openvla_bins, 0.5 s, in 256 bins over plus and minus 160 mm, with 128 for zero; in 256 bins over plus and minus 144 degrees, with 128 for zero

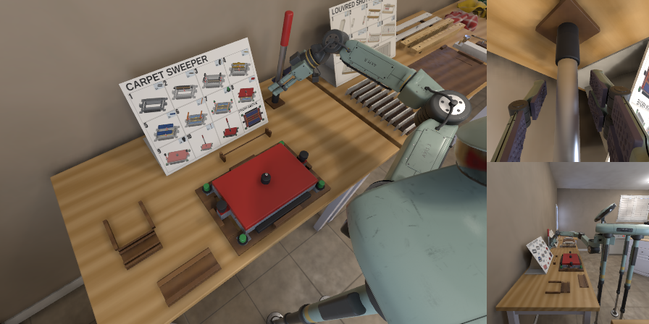R 123 -295 945, -68 33 66, -16 81 -57, 50. Base. Camera 694, 2 -57 -82

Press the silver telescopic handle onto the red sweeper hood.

128 128 128 128 128 128 0 128 128 128
